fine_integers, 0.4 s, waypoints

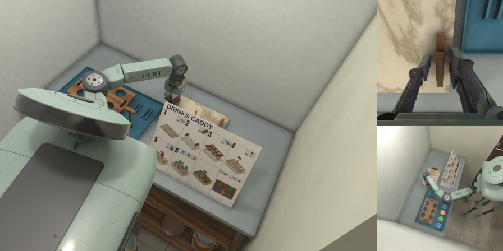R 786 -61 50, 0 0 -100, 17 99 0, 32. Base. Camera -225 -311 1219, 61 9 -79, 30 -94 13
78597,-6125,4973,-2639,-31302,-37,3229,0,0,0

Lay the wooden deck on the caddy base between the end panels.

78411,-4796,10309,-1695,-31373,-27,3228,-12,28,0
